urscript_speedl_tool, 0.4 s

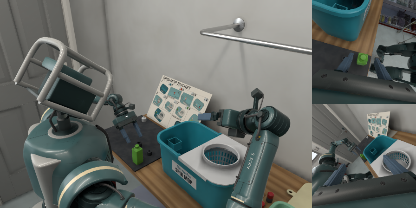R 189 394 656, -41 46 79, 89 39 23, 110. L -116 662 957, 45 76 -47, -73 1 -68, 62. Base. Camera 810, -1 45 89, 100 2 0

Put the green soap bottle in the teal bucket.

speedl(in_tool([0.000, 0.000, 0.000, 0.00, 0.00, 0.00]), a=5) # right
rq_move(0) # right
speedl(in_tool([-0.013, 0.002, 0.026, 0.00, 0.00, 0.00]), a=5) # left
rq_move(112) # left
set_base([0.000, 0.000, 0.000])
